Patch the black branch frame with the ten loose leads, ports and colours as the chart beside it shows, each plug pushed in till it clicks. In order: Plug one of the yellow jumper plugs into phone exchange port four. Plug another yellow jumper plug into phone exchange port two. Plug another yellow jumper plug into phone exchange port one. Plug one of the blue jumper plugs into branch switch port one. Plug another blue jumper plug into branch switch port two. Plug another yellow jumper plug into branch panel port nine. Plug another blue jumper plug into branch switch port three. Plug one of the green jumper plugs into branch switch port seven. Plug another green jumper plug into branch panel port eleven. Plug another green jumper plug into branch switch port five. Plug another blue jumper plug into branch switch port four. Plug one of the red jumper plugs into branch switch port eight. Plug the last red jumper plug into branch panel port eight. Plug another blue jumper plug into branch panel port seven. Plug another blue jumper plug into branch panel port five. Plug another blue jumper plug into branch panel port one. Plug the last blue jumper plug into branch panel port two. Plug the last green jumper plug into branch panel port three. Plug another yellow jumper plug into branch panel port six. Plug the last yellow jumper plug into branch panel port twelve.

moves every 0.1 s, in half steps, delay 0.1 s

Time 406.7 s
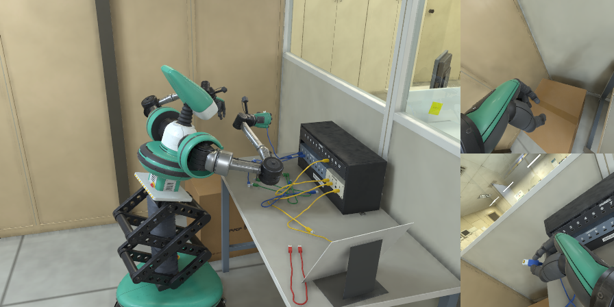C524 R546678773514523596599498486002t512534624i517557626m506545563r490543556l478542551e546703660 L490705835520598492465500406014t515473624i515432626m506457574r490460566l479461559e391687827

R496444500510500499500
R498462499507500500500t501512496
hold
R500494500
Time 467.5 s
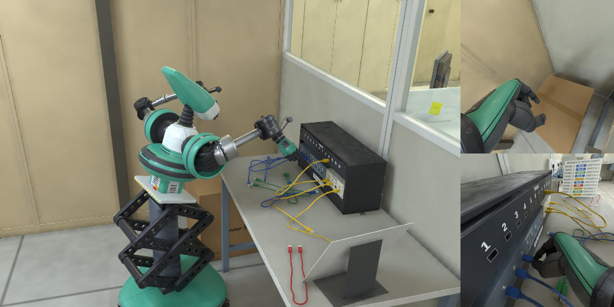C524 R592731750561577516526500403000t515544623i517553624m506545563r490542556l478542551e544666690 L480705835520598494474500403014t515473624i515432626m506457574r490460566l479461559e383687818

Rt499484502i498512501m500499505r500499507l501498506
Rt500483502i498514502m500500502r500500504
Rt500493501i498512502m500500502r500500502l500500502
Rt500499500i499505501m500500502r500500501
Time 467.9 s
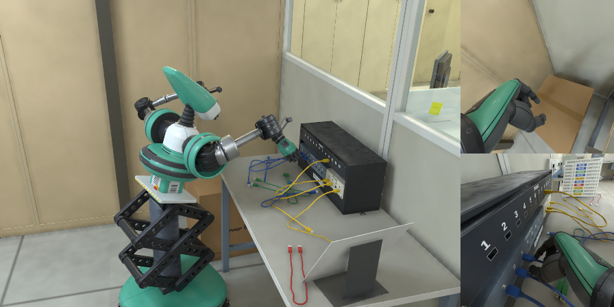C524 R592731750562577517526500403009t515529624i515564625m506544570r490540565l479539558e544666690 L480705835520598494474500403014t515473624i515432626m506457574r490460566l479461559e384687818

Ri500498500m500500502l500500501
Rm500500502
R498496499m500500502
R492490497i500498500
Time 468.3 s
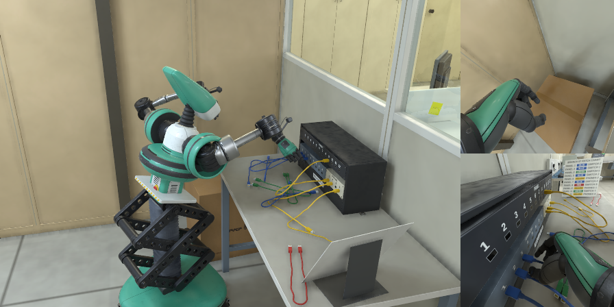C524 R592731750562577517526500403012t515529624i515567626m506544573r490540566l479539559e544666689 L481705835520598494474500403014t515473624i515432626m506457574r490460566l479461559e383687818

R487484494
R480472486498502499500
R476464476497506500500
R478460462499510502500
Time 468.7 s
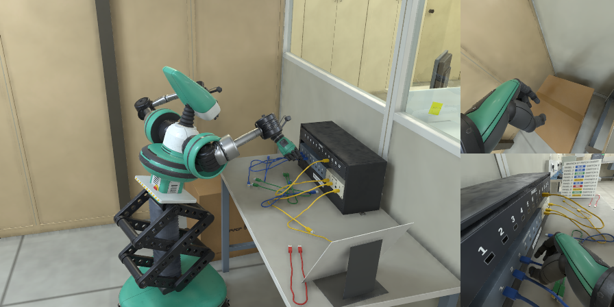C524 R589728749562577516526500403011t515528624i515565626m506544574r490540566l479539559e544664688 L481705835520598494474500403014t515473624i515432626m506457574r490460566l479461559e383687818

R485466455499512502500t500498500i500502500
R494476457498510503500
R500488466498508503500i500502500
R502496480499506502500
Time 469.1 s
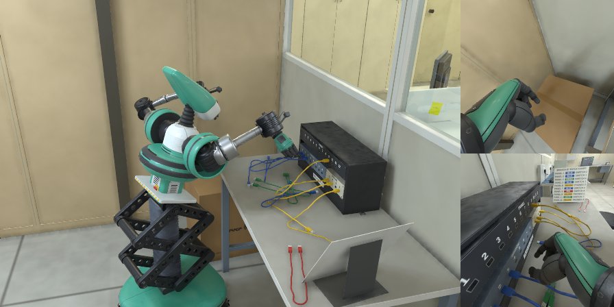C524 R586721740562578511519499402013t515527624i515566626m506544574r490540566l479539559e544659681 L480705835520598494474500403014t515473624i515432626m506457574r490460566l479461559e383687818

hold
hold
hold
B498498501
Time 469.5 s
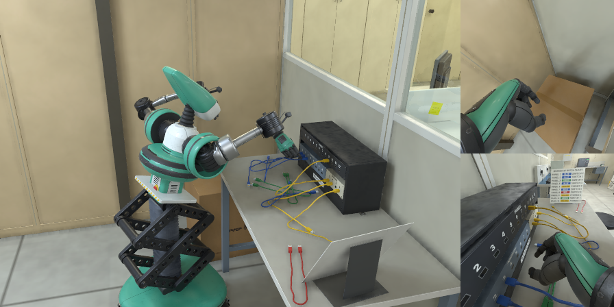C524 R586720738562578509517498401014t515526624i515567626m506544574r490540566l479539559e545659680 L480705835520598494474500403014t515473624i515432626m506457574r490460566l479461559e383687818

B491492505
B483483511
B475474516
B468467520
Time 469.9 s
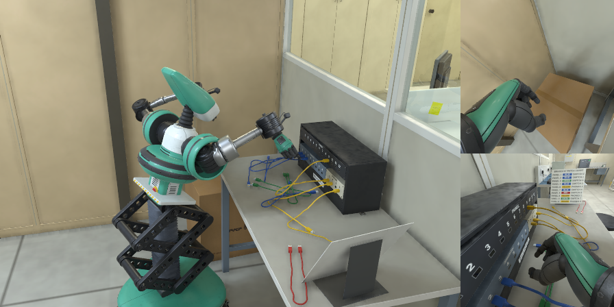C524 R584720735562578510519498402014t515526624i515567626m506544574r490540566l479539559e544659677 L476706830520598494476499403014t515473624i515432626m506457574r490460566l479461559e381687813

R501498496500500500500 B463462523
B460459525
B459458526
B460458526
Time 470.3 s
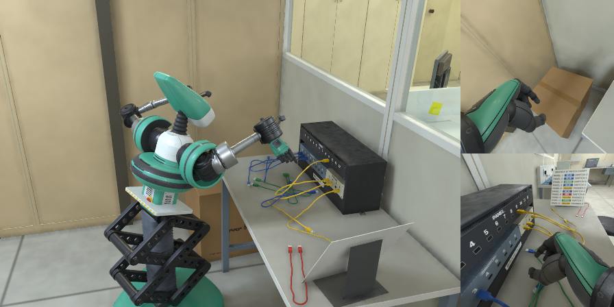C524 R578720723561578514525498403014t515526624i515567626m506544574r490540566l479539559e542659664 L464705811521598496482500402014t515473624i515432626m506457574r490460566l479461559e370687789

B462461524
B466466521
B473473517
B481480513
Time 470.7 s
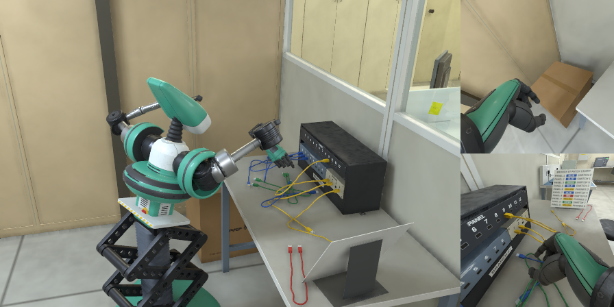C524 R572720711560578518531498405014t515526624i515567626m506544574r490540566l479539559e540659649 L453705791521598498489500401014t515473624i515432626m506457574r490460566l479461559e360687762

B489489507
hold
hold
hold
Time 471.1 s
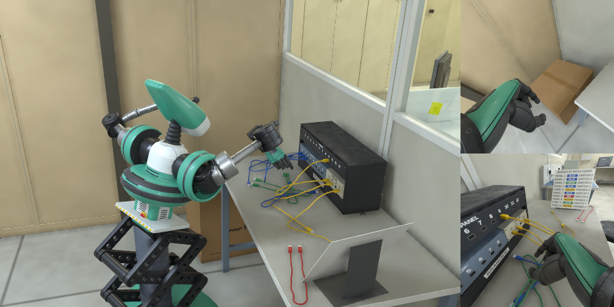C524 R571720708559578519533498406014t515526624i515567626m506544574r490540566l479539559e540659644 L450705786521598498491500400014t515473624i515432626m506457574r490460566l479461559e357687753

hold
hold
hold
hold
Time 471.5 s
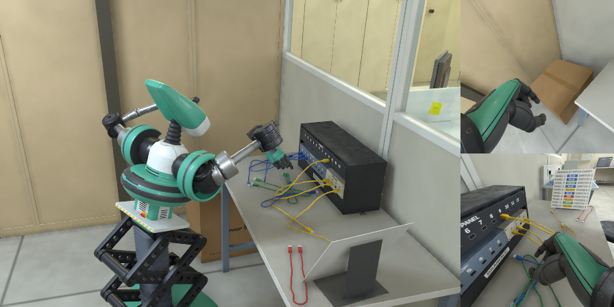C524 R571720708559578519533498406014t515526624i515567626m506544574r490540566l479539559e540659644 L450705786521598498491500400014t515473624i515432626m506457574r490460566l479461559e357687753

hold
hold
hold
R504498487499504501500
R513498476499508501500
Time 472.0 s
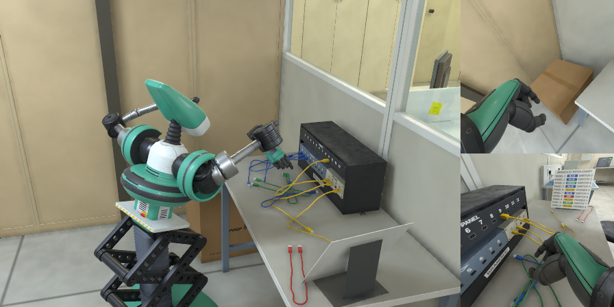C524 R571720708559578519533498406014t515526624i515567626m506544574r490540566l479539559e540659645 L450705786521598498491500400014t515473624i515432626m506457574r490460566l479461559e357687753

R525508469499510501500
R537522469497510503500
R551546477497508503500
R559564488499506501500
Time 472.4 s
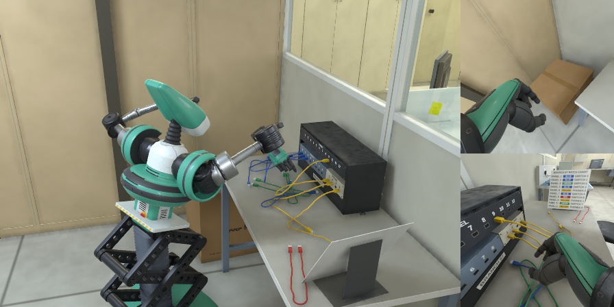C524 R576722703559579514527497404014t515526624i515567626m506544574r490540566l479539559e542660642 L450705786521598498491500400014t515473624i515432626m506457574r490460566l479461559e357687753

R558570498
R551564505
R535548507
R523530506
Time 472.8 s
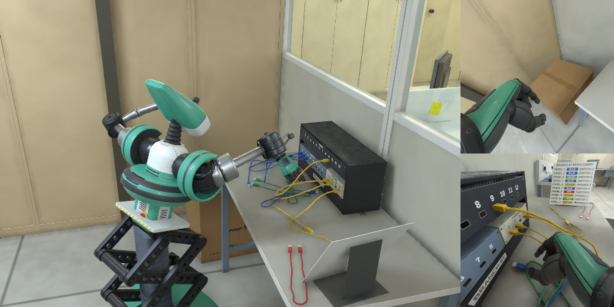C524 R588736702559580512524497403014t515526624i515567626m506544574r490540566l479539559e544669644 L450705786521598498491500400014t515473624i515432626m506457574r490460566l479461559e357687753

R510512504
R501504501500500500500
hold
hold
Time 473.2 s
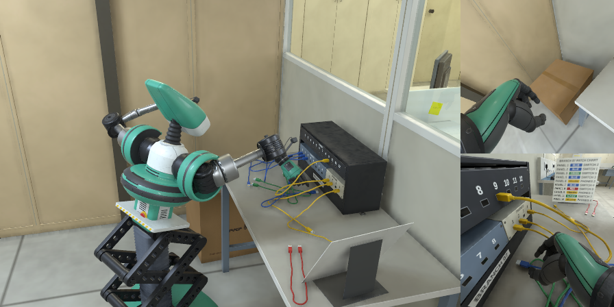C524 R591740703559580512524497403014t515526624i515567626m506544574r490540566l479539559e544671646 L450705786521598498491500400014t515473624i515432626m506457574r490460566l479461559e357687753

R507506499
R518514499500498497500
R528526500501496496500
R533534501503496494500t500503500i500496500
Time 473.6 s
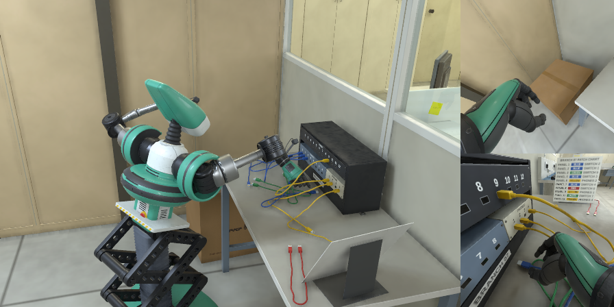C524 R593742703560579512525496403014t515526624i515567626m506544574r490540566l479539559e544672646 L450705786521598498491500400014t515473624i515432626m506457574r490460566l479461559e357687753

R528536500501498496500t500505500i500494500
R520534500500498497500t500505500i500494500e507536501
R513526501t500504500i500494500e507534499
R508518500t500504500i501494500e506524497
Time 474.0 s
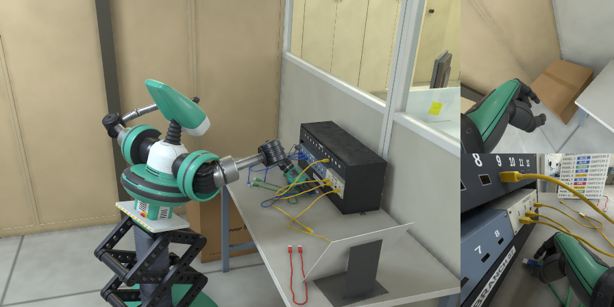C524 R598749703561578514526496404006t515531624i515561626m506544574r490540566l479539559e545678647 L450705786521598498491500400014t515473624i515432626m506457574r490460566l479461559e357687753

R503508500t500504500i501494500
R500504500t501503499i501495498
R500504500t500512496i502486494m500500498r500500498l500500498
R500506500t502520492i504479490m500500497r500500497
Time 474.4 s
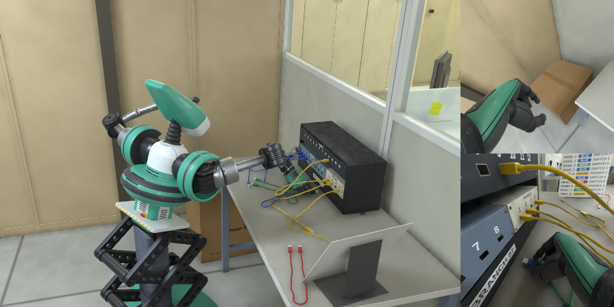C524 R599751703562578514526497404003t516533624i516558626m506544574r490540566l479539559e546681647 L450705786521598498491500400014t515473624i515432626m506457574r490460566l479461559e357688753

Rt501522491i504478490m500500497l501500497
Rt501523491i503477490m500500497r500500497
Rm500500497r500500497l501501497
Rm500500497
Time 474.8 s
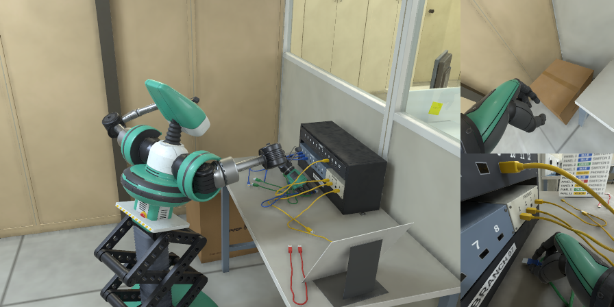C524 R599751703562577514527497404001t516534624i519557626m506544570r490540562l479539556e546681647 L450705786521598498491500400014t515473624i515432626m506457574r490460566l479461559e357688753

Ri501477489m500500497r500500497l500500498
Rm500500497l500500498
Rm500500497r500501497l500500498
hold
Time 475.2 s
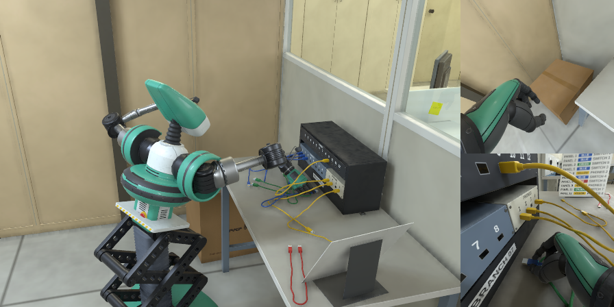C524 R599751703562577514527497404002t516534624i518557626m506544566r490540559l479540553e546681647 L450705786521598498491500400014t515473624i515432626m506457574r490460566l479461559e357688753

R499500499t502522491m500500497l500501498
R496496499500504503500m500501498r499501499
R493486499500508503500
R486474500501510504500t502515495i501484493m500501499r500501499l500501499
R477460500503512503500t502509497i500490496r500501499
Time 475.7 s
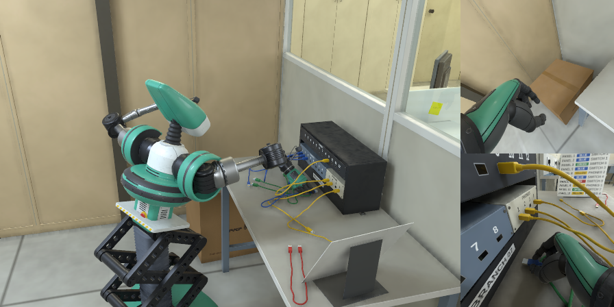C524 R598750703561578513524497403002t515534624i518557626m507545563r490541557l478541551e546681647 L450705786521598498491500400014t515473624i515432626m506457574r490460566l479461559e358688753

R469448500503512503500
R460434500504510501500t502511497i502489496r500501499
R453422502506506497500
R448412502506500494500t502514496i502486495
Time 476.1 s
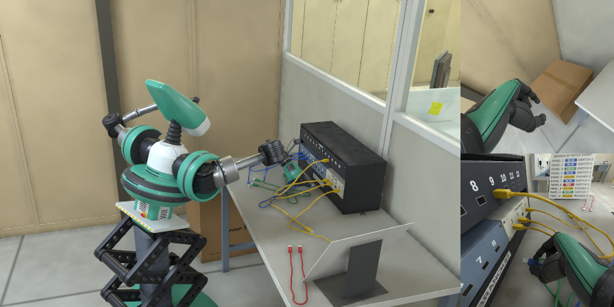C524 R592740703560579510517500401003t516533624i516557625m507545563r490542556l478542551e545676646 L450705786521598498491500400014t515473624i515432626m506457574r490460566l479461559e357688753

R442404502507494490500t502516495i502484494
R441396500507488484500t502519494i502482493e487434470
R439392499508482483500t503521492i504480491e479422468
R439390496510478482500t503523491i504477490e476422459
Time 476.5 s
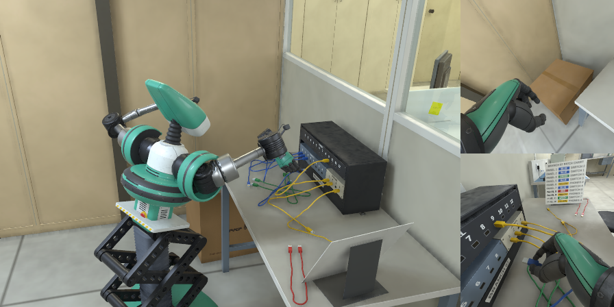C524 R581720704565574517521504402003t516534624i516557625m507545562r490543556l478542550e544665641 L450705786521598498491500400014t515473624i515432626m506457574r490460566l479461559e357687753

R439392493511476480500
R441390492513474479500
R442388490514472477500i503477489
R442386490517470477500
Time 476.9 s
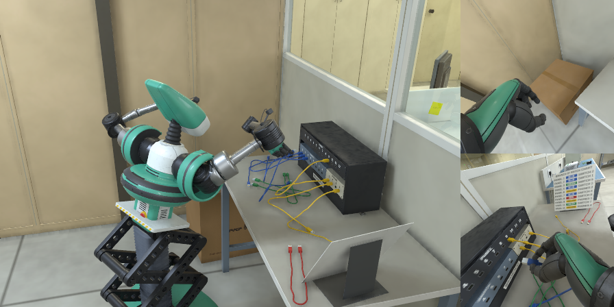C524 R569697703571562534538507408002t516534624i518557626m507545562r490543555l478542550e540651631 L450705786521598498491500400014t515473624i515432626m506457574r490460566l479461559e357687753

R445386490518468479500
R449386489517466480500
R453388490517464483500t503520492i504480491
R456388493518460484500t502513496i502486495e504510434
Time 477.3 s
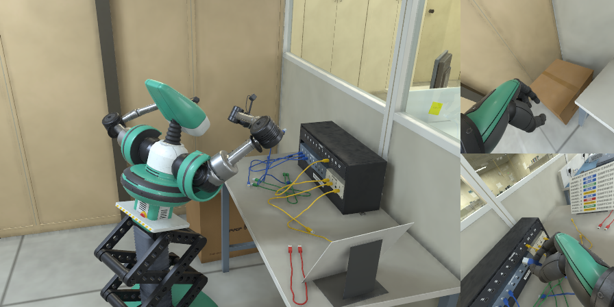C524 R557673702569545557559510420002t515534624i516557625m507545562r490543555l478542550e536644617 L450705786521598498491500400014t515473624i515432626m506457574r490460566l479461559e357687753

R460388494520458486500t502509497i502490496e517532441
R463390494518458487500t502511497i502489496e525544452
R467392499518458490500t502513496i502486495e524544465
R472392503518460490500t502516495i502484494e520536474
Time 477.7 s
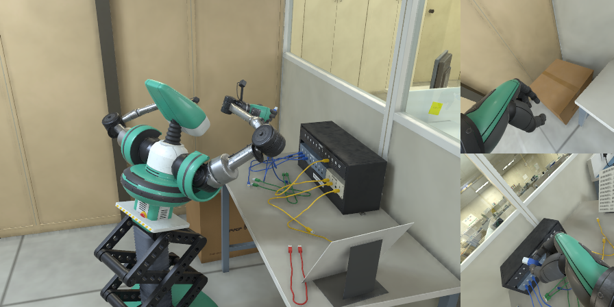C524 R548649701552530580581512442003t516533624i516557625m507545562r490543555l478542550e539648605 L450705786521598498491500400014t515473624i515432626m506457574r490460566l479461559e357687753

R476398504517462491500t502519494i503482493e513528482
R479402510514462494500t503521492i504480491e511522491
R483406514513464496500t503523491i504477490e508514503
R485408518511466497500t503522491
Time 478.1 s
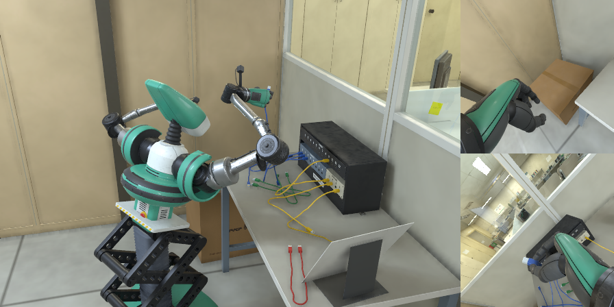C524 R541627703529518594594513468002t515534624i516557625m507545562r490543555l478542550e542654601 L450705786521598498491500400014t515473624i515432626m506457574r490460566l479461559e357688753

R486414523510468499500
R489418525508470500500
R489424528506474500500
R492430528504476499500
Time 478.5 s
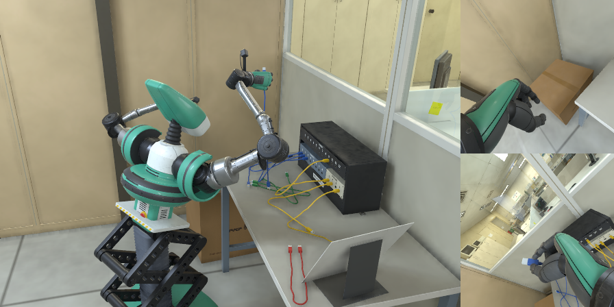C524 R538609707507512599599513492001t515535623i518557626m507545562r490543555l478542550e542653604 L450705786521598498491500400014t515473624i515432626m506457574r490460566l479461559e357687753

R490438527504480499500
R493448524503484500500t505521492i502476489
R494456520500488500500
R496468516500490500500
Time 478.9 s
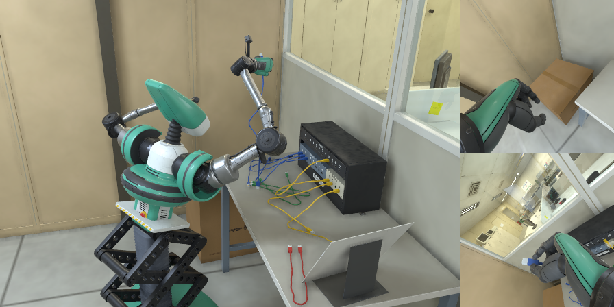C524 R535596713492510599599513507002t515535624i518557626m507545562r490543555l478542550e540649611 L450705786521598498491500400014t515473624i515432626m506457574r490460566l479461559e357687753

R496478510501494499500
R499488504501496499500t502515495i503483493
Rt501508497i502489496
hold
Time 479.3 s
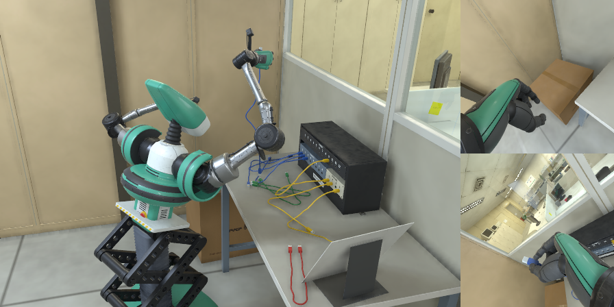C524 R534591716487510599599512512002t517534624i516557626m507545562r490543555l478542550e539648614 L450705786521598498491500400014t515473624i515432626m506457574r490460566l479461559e357687753

Rt501509497
Rt501510497i501490496
hold
hold
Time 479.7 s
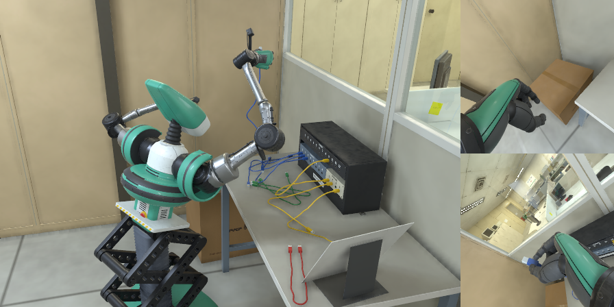C524 R534591715487510599598512512003t517533624i516557625m507545562r490543555l478542550e539648614 L450705786521598498491500400014t515473624i515432626m506457574r490460566l479461559e357687753

hold
hold
hold
hold
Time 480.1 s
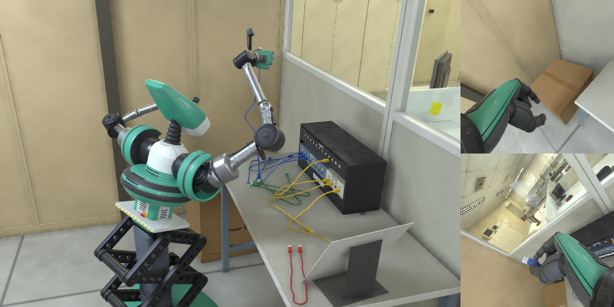C524 R534591715487510599598512512003t517533624i516557625m507545562r490543555l478542550e539648614 L450705786521598498491500400014t515473624i515432626m506457574r490460566l479461559e357687753

hold
hold
hold
hold
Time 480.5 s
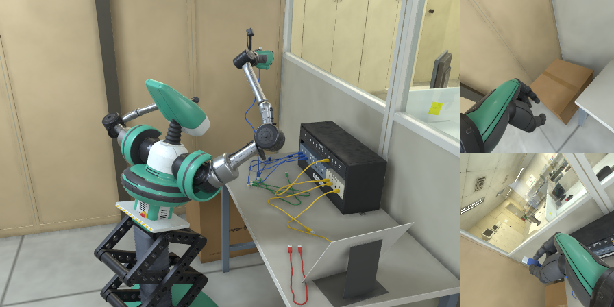C524 R534591715487510599598512512003t517533624i516557625m507545562r490543555l478542550e539648614 L450705786521598498491500400014t515473624i515432626m506457574r490460566l479461559e357687753

hold
Rt500510497i502490497
hold
hold
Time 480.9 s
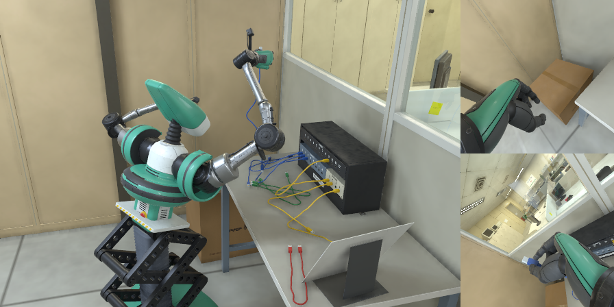C524 R534591715487510599598512512003t517533624i516557625m507545562r490543555l478542550e539648614 L450705786521598498491500400014t515473624i515432626m506457574r490460566l479461559e357687753

hold
hold
hold
hold
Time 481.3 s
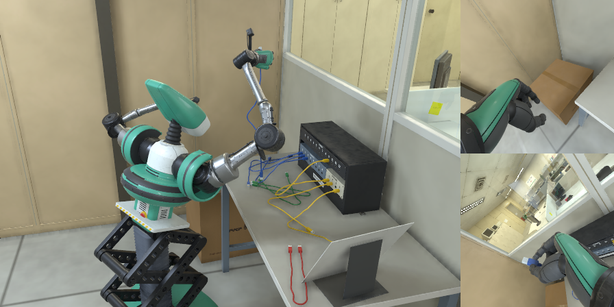C524 R534591715487510599598512512003t516533624i517557626m507545562r490543555l478542550e539648614 L450705786521598498491500400014t515473624i515432626m506457574r490460566l479461559e357687753

hold
hold
hold
hold
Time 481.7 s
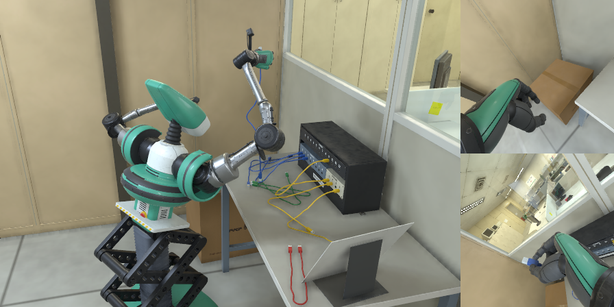C524 R534591715487510599598512512003t516533624i517557626m507545562r490543555l478542550e539648614 L450705786521598498491500400014t515473624i515432626m506457574r490460566l479461559e357687753

hold
hold
hold
hold
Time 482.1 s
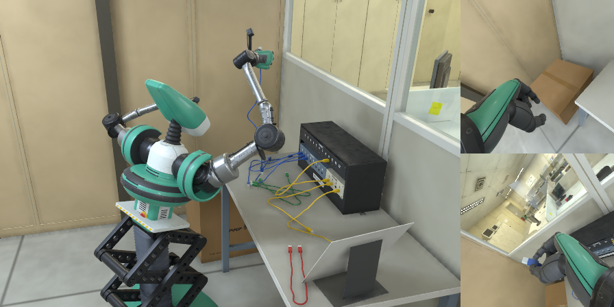C524 R534591715487510599598512512003t516533624i517557626m507545562r490543555l478542550e539648614 L450705786521598498491500400014t515473624i515432626m506457574r490460566l479461559e357687753

hold
hold
hold
hold
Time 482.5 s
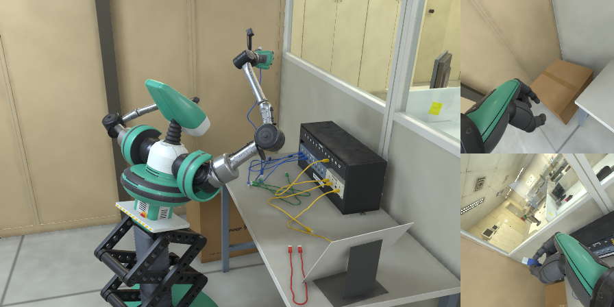C524 R534591715487510599598512512003t516533624i517557626m507545562r490543555l478542550e539648614 L450705786521598498491500400014t515473624i515432626m506457574r490460566l479461559e357687753

hold
hold
hold
hold
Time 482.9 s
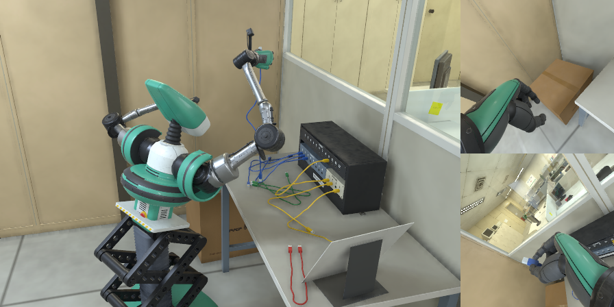C524 R534591715487510599598512512003t516533624i517557626m507545562r490543555l478542550e539648614 L450705786521598498491500400014t515473624i515432626m506457574r490460566l479461559e357687753

hold
hold
hold
hold
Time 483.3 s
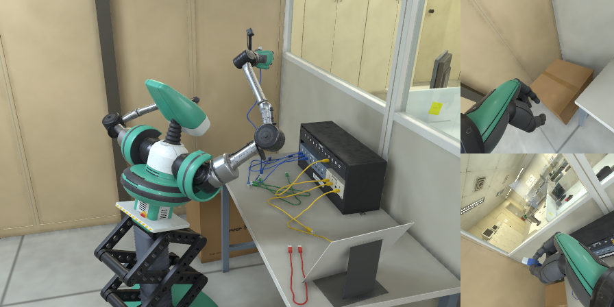C524 R534591715487510599598512512003t516533624i517557626m507545562r490543555l478542550e539648614 L450705786521598498491500400014t515473624i515432626m506457574r490460566l479461559e357687753

hold
hold
hold
hold
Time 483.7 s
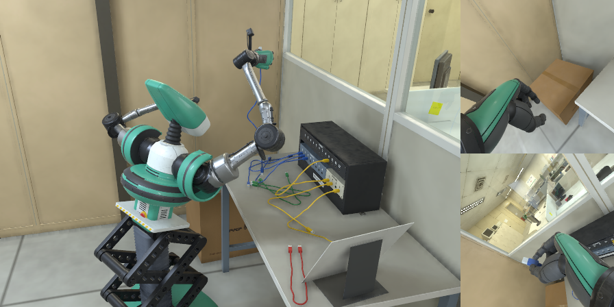C524 R534591715487510599598512512003t516533624i517557626m507545562r490543555l478542550e539648614 L450705786521598498491500400014t515473624i515432626m506457574r490460566l479461559e357687753

hold
hold
hold
hold
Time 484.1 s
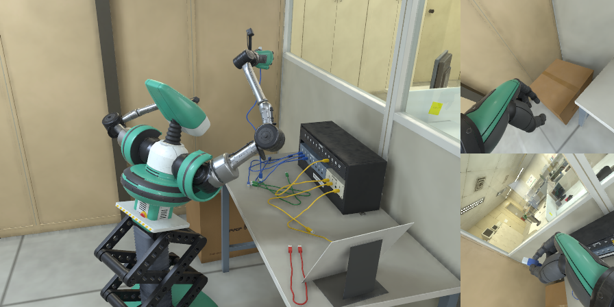C524 R534591715487510599598512512003t516533624i517557626m507545562r490543555l478542550e539648614 L450705786521598498491500400014t515473624i515432626m506457574r490460566l479461559e357687753

hold
hold
hold
hold
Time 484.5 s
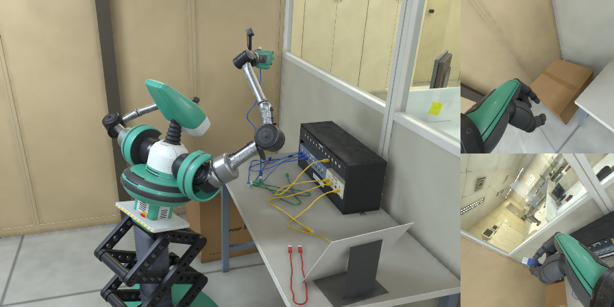C524 R534591715487510599598512512003t516533624i517557626m507545562r490543555l478542550e539648614 L450705786521598498491500400014t515473624i515432626m506457574r490460566l479461559e357687753

hold
hold
hold
hold
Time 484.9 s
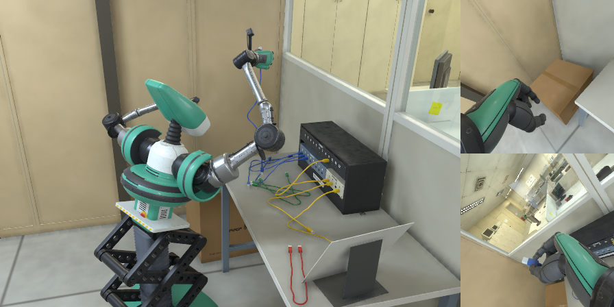C524 R534591715487510599598512512003t516533624i517557626m507545562r490543555l478542550e539648614 L450705786521598498491500400014t515473624i515432626m506457574r490460566l479461559e357687753

hold
hold
hold
hold
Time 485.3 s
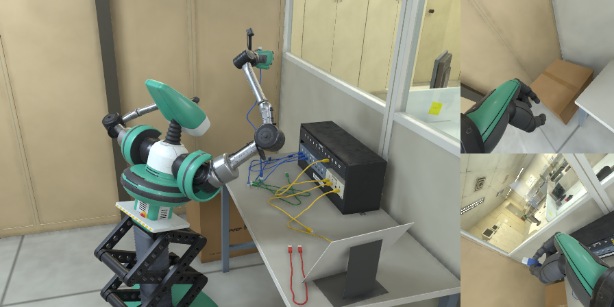C524 R534591715487510599598512512003t516533624i517557626m507545562r490543555l478542550e539648614 L450705786521598498491500400014t515473624i515432626m506457574r490460566l479461559e357687753

hold
hold
hold
hold
